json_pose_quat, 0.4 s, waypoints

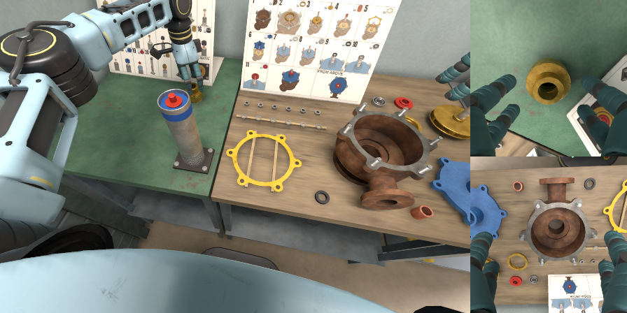R 402 -300 1120, 0 0 -100, 0 100 0, 112, tips 19 -66 131, 19 66 131, -19 66 131, -19 -66 131. L 620 267 887, 0 0 -100, 82 57 0, 66, tips 19 41 131, 19 -41 131, -19 -41 131, -19 41 131. Base. Camera 121 14 1287, 52 11 -85, 21 -98 0
{"right": {"position": [0.402, -0.300, 1.120], "rotation": [0.001, 0.000, -1.000, 0.000], "gripper": 0.112, "thumb": [0.019, -0.066, 0.131], "index": [0.019, 0.066, 0.131], "middle": [-0.019, 0.066, 0.131], "ring": [-0.019, -0.066, 0.131]}, "left": {"position": [0.620, 0.267, 0.887], "rotation": [0.002, 0.463, 0.887, -0.001], "gripper": 0.066, "thumb": [0.019, 0.041, 0.131], "index": [0.019, -0.041, 0.131], "middle": [-0.019, -0.041, 0.131], "ring": [-0.019, 0.041, 0.131]}, "base": [0.000, 0.000, 0.000]}

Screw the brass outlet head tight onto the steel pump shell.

{"left": {"position": [0.620, 0.267, 0.845], "rotation": [0.001, 0.462, 0.887, -0.001], "gripper": 0.067, "thumb": [0.018, 0.042, 0.131], "ring": [-0.019, 0.042, 0.131]}}
